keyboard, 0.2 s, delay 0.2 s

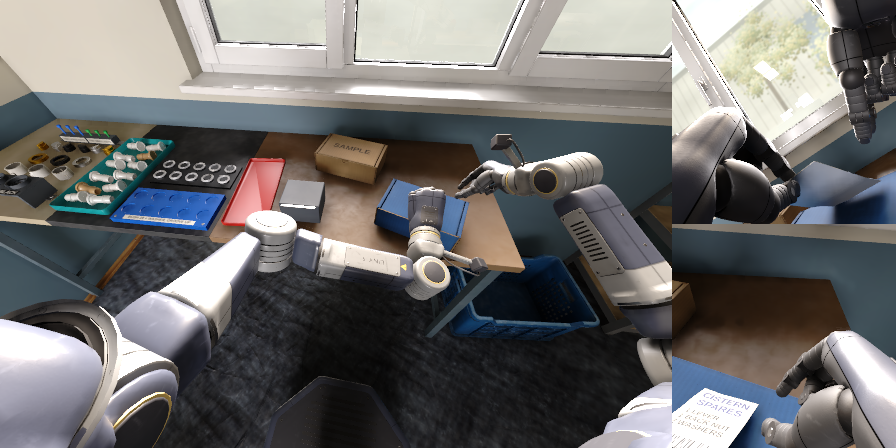R 326 429 471, -44 87 23, 47 0 88, 12, tips 15 28 125, 16 66 126, 6 44 74, -10 40 67, -22 39 60. L 229 430 440, 17 53 83, -10 85 -52, 0, tips 15 -41 124, 17 -52 125, 6 -45 63, -10 -42 56, -22 -41 51. Base. Head 10 50. Camera 574, 0 77 64, 100 0 0

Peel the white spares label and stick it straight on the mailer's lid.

L> f2 w1
